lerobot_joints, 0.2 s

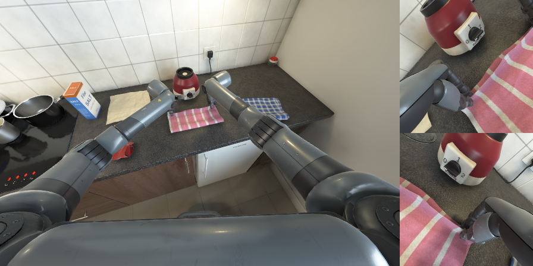R joints 59 11 -40 40 38 -61 17, 735 -92 922, -20 -6 -98, 95 24 -21, 0, tips 16 41 124, 24 52 125, 6 50 126, -13 48 120. L joints 44 29 -45 74 34 -69 43, 679 144 926, -20 -1 -98, -98 0 20, 0, tips 16 -40 124, 24 -52 125, 6 -50 125, -13 -48 121. Torso joints 766. Base. Head -2 55. Camera 123 -2 1510, 57 -2 -82, -3 -100 0
{"right_j1.pos": 58.5, "right_j2.pos": 11.4, "right_j3.pos": -39.7, "right_j4.pos": 40.2, "right_j5.pos": 38.1, "right_j6.pos": -60.6, "right_j7.pos": 16.7, "right_grip.pos": 0, "right_thumb_x.pos": 16.1, "right_thumb_y.pos": 41.4, "right_thumb_z.pos": 124.3, "right_index_x.pos": 23.9, "right_index_y.pos": 52.1, "right_index_z.pos": 125.4, "right_middle_x.pos": 5.6, "right_middle_y.pos": 50.2, "right_middle_z.pos": 125.5, "right_ring_x.pos": -12.6, "right_ring_y.pos": 47.7, "right_ring_z.pos": 120.5, "left_j1.pos": 44.0, "left_j2.pos": 29.1, "left_j3.pos": -45.3, "left_j4.pos": 74.0, "left_j5.pos": 34.0, "left_j6.pos": -69.4, "left_j7.pos": 43.0, "left_grip.pos": 0, "left_thumb_x.pos": 16.3, "left_thumb_y.pos": -40.3, "left_thumb_z.pos": 124.1, "left_index_x.pos": 23.9, "left_index_y.pos": -52.2, "left_index_z.pos": 125.5, "left_middle_x.pos": 5.6, "left_middle_y.pos": -50.3, "left_middle_z.pos": 125.3, "left_ring_x.pos": -12.6, "left_ring_y.pos": -47.8, "left_ring_z.pos": 121.1, "t1.pos": 766.3, "forward.pos": 0.0, "left.pos": 0.0, "turn_left.pos": 0.0, "pan.pos": -1.9, "tilt.pos": 55.1}

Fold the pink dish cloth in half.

{"right_j1.pos": 58.0, "right_j2.pos": 11.6, "right_j3.pos": -39.6, "right_j4.pos": 40.9, "right_j5.pos": 37.4, "right_j6.pos": -59.1, "right_j7.pos": 17.1, "right_grip.pos": 1, "right_thumb_x.pos": 17.1, "right_thumb_y.pos": 42.4, "right_thumb_z.pos": 123.3, "right_index_x.pos": 23.9, "right_index_y.pos": 51.1, "right_index_z.pos": 124.4, "right_middle_x.pos": 5.6, "right_middle_y.pos": 51.2, "right_middle_z.pos": 124.5, "right_ring_x.pos": -12.6, "right_ring_y.pos": 51.7, "right_ring_z.pos": 120.5, "left_j1.pos": 43.6, "left_j2.pos": 29.2, "left_j3.pos": -45.7, "left_j4.pos": 74.2, "left_j5.pos": 32.4, "left_j6.pos": -68.3, "left_j7.pos": 43.7, "left_grip.pos": 0, "left_thumb_x.pos": 17.3, "left_thumb_y.pos": -41.3, "left_thumb_z.pos": 123.1, "left_index_x.pos": 23.9, "left_index_y.pos": -52.2, "left_index_z.pos": 124.5, "left_middle_x.pos": 5.6, "left_middle_y.pos": -52.3, "left_middle_z.pos": 124.3, "left_ring_x.pos": -12.6, "left_ring_y.pos": -52.8, "left_ring_z.pos": 121.1, "t1.pos": 766.3, "forward.pos": 0.1, "left.pos": 0.0, "turn_left.pos": 0.0, "pan.pos": -1.9, "tilt.pos": 55.1}
